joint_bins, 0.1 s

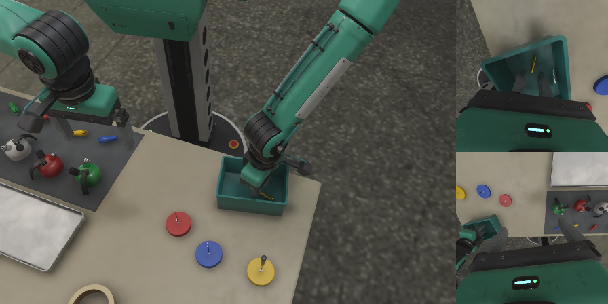R joints 110 8 -96 83 -70 89 -106, 574 67 272, 0 0 -100, 0 -100 0, 110. L joints -49 134 14 117 101 -41 112, 481 372 33, 0 1 -100, 91 -42 -1, 26. Torso joints 639. Camera 925 379 791, -57 -11 -81, -19 98 0

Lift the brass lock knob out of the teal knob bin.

128 128 128 128 128 128 128 255 127 128 128 127 128 129 128 61 128
